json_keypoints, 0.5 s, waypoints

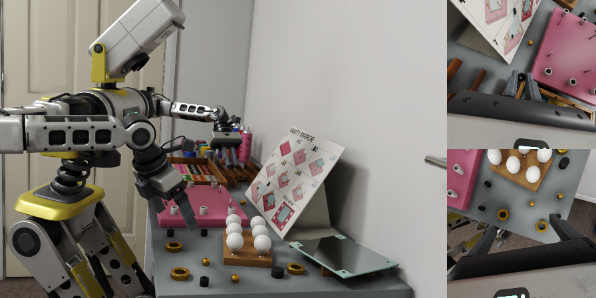R 336 -295 115, 30 37 -88, 78 -63 0, 110. L 355 342 101, 38 -56 -74, -83 -56 0, 16. Base. Camera 573 -1149 430, -16 97 -18, 98 18 8
{"right": {"points": [300.1, -339.4, 220.6, 285.8, -254.0, 115.2, 386.9, -335.6, 115.4]}, "left": {"points": [308.7, 409.5, 188.8, 339.5, 332.2, 100.5, 369.7, 352.6, 100.6]}, "base": [0.0, 0.0, 0.000]}

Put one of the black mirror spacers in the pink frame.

{"right": {"points": [300.0, -339.5, 220.7, 285.7, -254.0, 115.3, 386.9, -335.7, 115.5]}, "left": {"points": [333.4, 307.6, 186.9, 332.4, 225.0, 98.5, 362.5, 230.3, 98.5]}, "base": [-0.2, 0.0, 0.000]}
